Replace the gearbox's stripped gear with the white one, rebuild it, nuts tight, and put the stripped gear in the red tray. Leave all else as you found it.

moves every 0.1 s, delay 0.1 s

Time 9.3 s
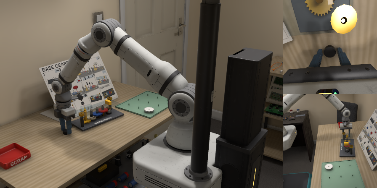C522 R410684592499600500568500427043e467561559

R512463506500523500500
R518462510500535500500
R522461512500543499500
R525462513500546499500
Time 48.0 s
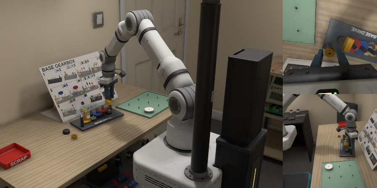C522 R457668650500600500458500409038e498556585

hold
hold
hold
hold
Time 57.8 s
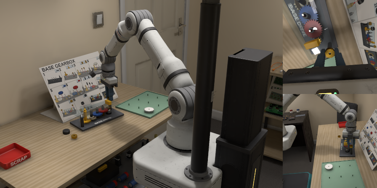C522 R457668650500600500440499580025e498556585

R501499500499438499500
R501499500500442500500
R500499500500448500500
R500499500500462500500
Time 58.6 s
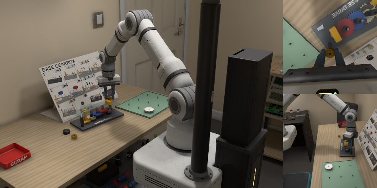C522 R457668650500600500404500472025e498556585

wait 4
R500498500500500500510
hold
hold
R500500500
R500501500500510500500
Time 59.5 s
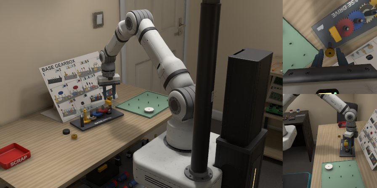C522 R457668650500600500404500472035e498556585

R500500500500527500500
R500500500500544500500
R500500500500554500500
R500500499500559500500
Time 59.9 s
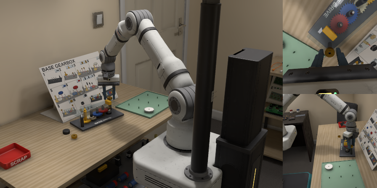C522 R457668650500600500400500506035e498556585

R500499499500561500500
R500499500500561499500
R500500500500561499500
R500500500500561500500
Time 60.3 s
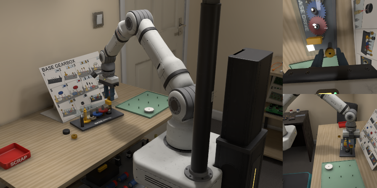C522 R457668650500600500440500580035e498556585

R501500500500561500500
R501500500500561500500
R500500500500561500500
R500500499500561500500
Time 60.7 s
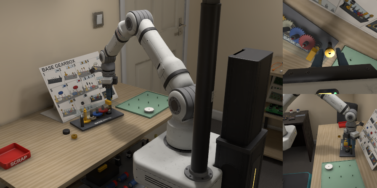C522 R457668650500600500523500597035e498556585

R500499500500561499500
R500500500500561499500
R500500500501561500500
R500500499501562500500
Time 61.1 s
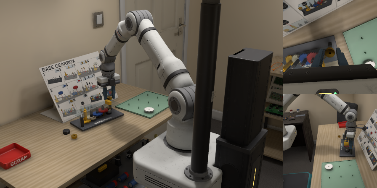C522 R457668650500600500590500544035e498557585

R500499500500562500500
R500499500500561500500
R501500500500561500500
R500500500501561500500
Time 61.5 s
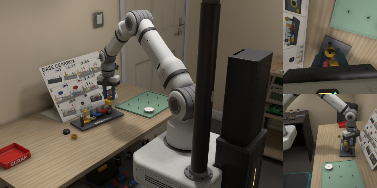C522 R457668650500600500591500459035e498556585

R500500500501561500500
R500500500500561500500
R500499500500561500500
R500499500500558500500
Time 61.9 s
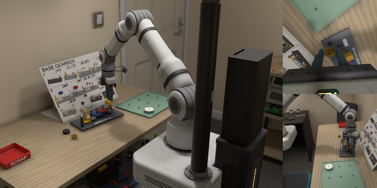C522 R457668650500600500526500404035e498556585

R500500500501552500500
R500500500501538500465
R500500500500518500500
hold
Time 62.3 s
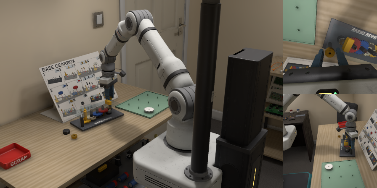C522 R457668650500600500456500410035e498556585

R500499500500500500500
hold
hold
hold
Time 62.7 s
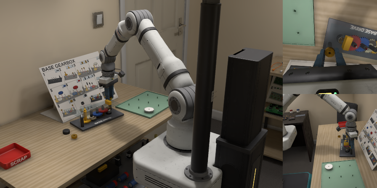C522 R457668650500600500452500412026e498556585

hold
R500500499500490500500
R500500499500473500500
R500500499500456500500
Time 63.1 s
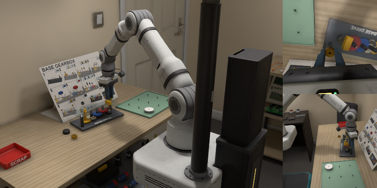C522 R457668650500600500456500410025e498556585

R500500500500446500500
R500500500499441500500
R500500500499439500500
R500500500499439500500
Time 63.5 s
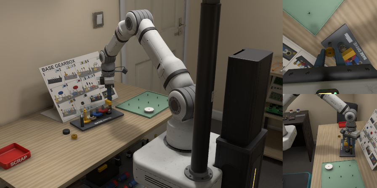C522 R457668650500600500527501404025e498556585

R500500500499439500500
R500500500499439500500
R500500500499439500500
R500500500499439500500
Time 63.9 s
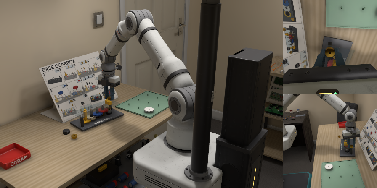C522 R457668650500600500591501459025e498556585

R500500500499438500500
R500500500500438500500
R500500500500439500500
R500500500500439500500
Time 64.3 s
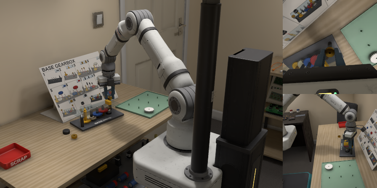C522 R457668650500600500589500545025e498556585

R499500500500439500500
R499500500500439500500
R499500500499439500500
R499500500499439500500
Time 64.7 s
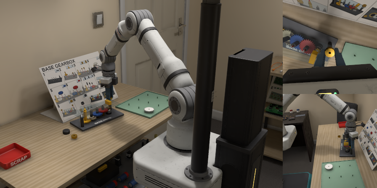C522 R458668650500600500523500597025e498556585

R499500500500439500500
R499500500499438500500
R499500499499438500500
R499500499499439500500
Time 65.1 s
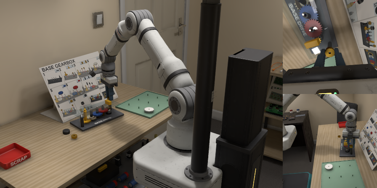C522 R458668650500600500440500580025e498556585

R499500499499439500500
R500500499499442500500
R500500499499448500500
R500500499499462500500
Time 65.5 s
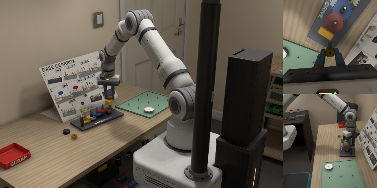C522 R457668650500600501400500506025e498556585

R500500499499481500500
hold
hold
R500500499500500500510
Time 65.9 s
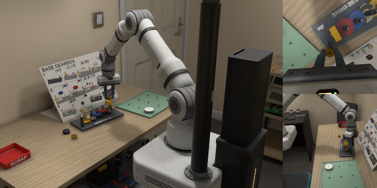C522 R457668650500600501404500472025e498556585

hold
hold
hold
R500500500499504500500
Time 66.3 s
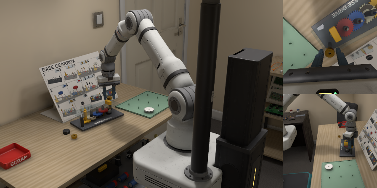C522 R457668650500600501404500471035e498556585

R500500500500519500500
R500500500500536500500
R500499500500550500500
R500499500500557500500
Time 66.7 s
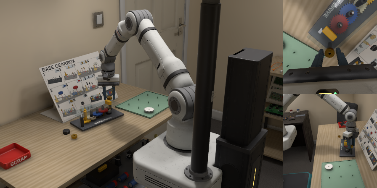C522 R457668650500600500400500506035e498556585

R501500500500560500500
R501500500500561500500
R500500500500561499500
R499499500500561499500
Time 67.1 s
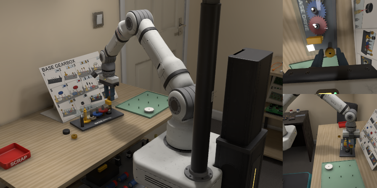C522 R457668650500600500440500580035e498556585

R500500500500561500500
R501500500501561500500
R501500500500561500500
R499499499500561500500
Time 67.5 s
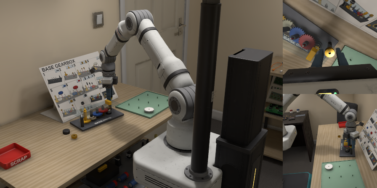C522 R458668650500600500523500597035e498556585

R500499500500561500500
R500500500500561499500
R500500500500561500500
R500500500500561500500
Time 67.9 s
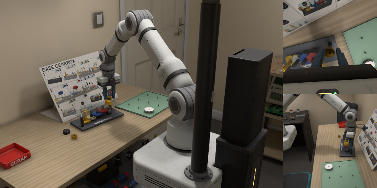C522 R457668650500600500590500544035e498556585

R500499500500561500500
R500500500500561500500
R500500500500562500500
R501500500500562500500
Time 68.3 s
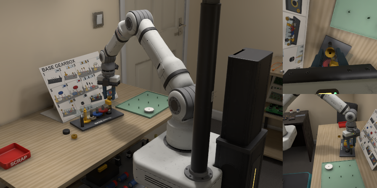C522 R457668650500600500591500459035e498556585

R500499500501561499500
R500500499501561499500
R500500499500561500500
R500500500500560500500
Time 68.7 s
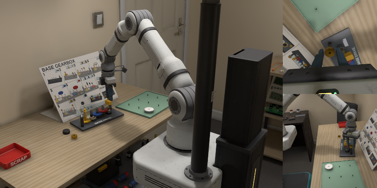C522 R457668650500600500526500403035e498556585

R500499501500555500500
R500499500501546500465
R501500500501528500500
hold
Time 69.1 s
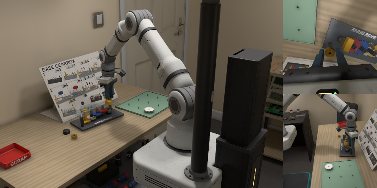C522 R457668650500600500455500410028e498556585

R499500500500502500500
R499500500500497500500
R499500500500481500500
R499500500500463500500
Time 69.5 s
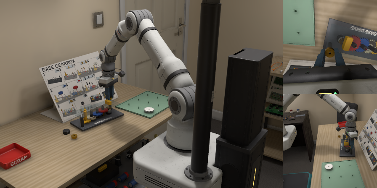C522 R457668650500600500455500411025e498556585

R499500500500450500500
R499500500499442500500
R499500500499439500500
R499500500499438500500
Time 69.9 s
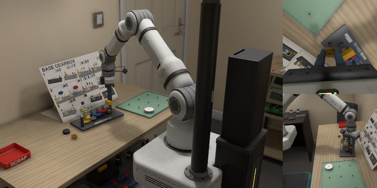C522 R457668650500600500526500403025e498556585

R499500500499438500500
R499500499499438500500
R499500499499438500500
R500500499499438500500
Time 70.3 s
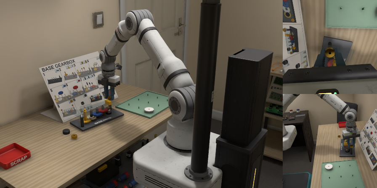C522 R457668650500600501591500458025e498556585

R500500499499438500500
R500500499499438500500
R500500499499438500500
R500500499499438500500
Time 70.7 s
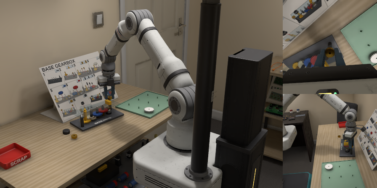C522 R457668650499600500590500544025e498556585

R500500499499439499500
R500500499499439499500
R500500499499439500500
R500500500499439500500
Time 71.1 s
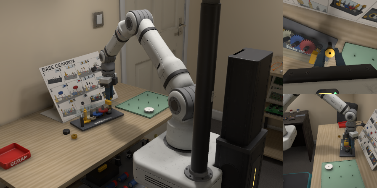C522 R457668650500600500523500597025e498556585

R500500500499439500500
R500500500499439500500
R500500500499439500500
R500500500499439500500
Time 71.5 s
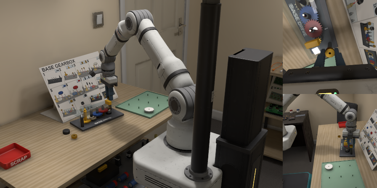C522 R457667650500600500440500580025e498556585

R500500500499439500500
R500500500500439500500
R500500500500444500500
R500500500500453500500
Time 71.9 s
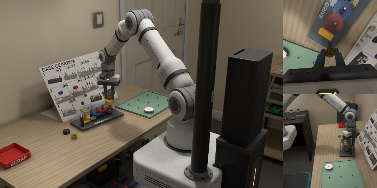C522 R457667650500600500400500505025e498556585

R500500500500472500500
hold
hold
hold
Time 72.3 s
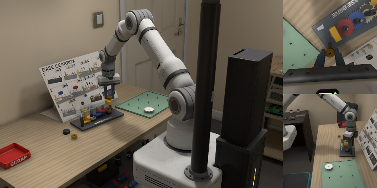C522 R457667650500600500404500472025e498556585

hold
hold
R500501500
hold
hold
R500501500500500500510
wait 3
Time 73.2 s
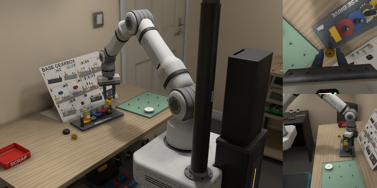C522 R457668650500600500404500472035e498556585

R500499500500509500500
R500499500500525500500
R500500500500541500500
R500500500500551500500
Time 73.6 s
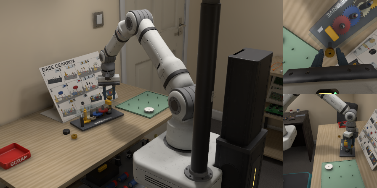C522 R457668650500600500400500495035e498556585

R500500500500555500500
R500500500500556500500
R500500500500557500500
R500499500500557499500
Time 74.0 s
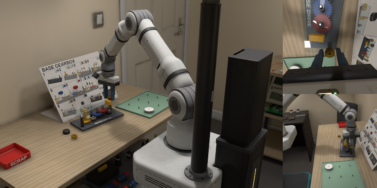C522 R457668650500600500426500567035e498556585

R500499500500557499500
R500500499500557500500
R501500499500557500500
R501500500500557500500
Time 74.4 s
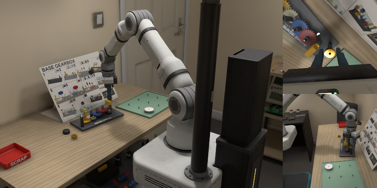C522 R457668650500600500499500600035e498556585

R500500500500557500500
R500500500500557500500
R500499500500557500500
R500499500500557499500
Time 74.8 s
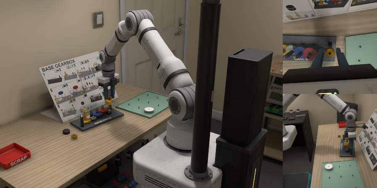C522 R457668650500600500573501569035e498556585

R500500500500556499500
R500500500501556500500
R500500500501557500500
R500499499500557500500
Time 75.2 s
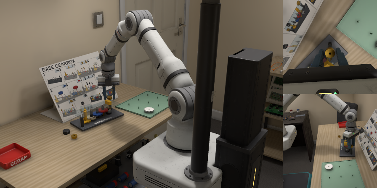C522 R457668650500600500600500494035e498556585

R500500500500557500500
R500500500500557500500
R500500500500554500500
R500500500501548500500
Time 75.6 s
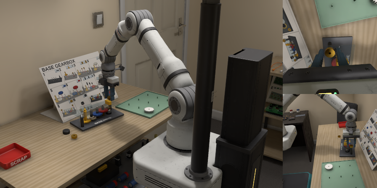C522 R457668650500600500564500423035e498556585

R500500500501535500465
R500499500500517500500
R500499500500505500500
hold
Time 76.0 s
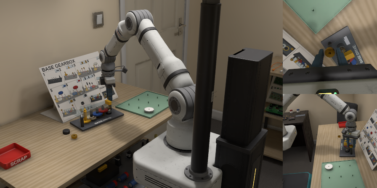C522 R457668650500600500528500404030e498556585

hold
hold
R500500500500490500500
R500500500500474500500
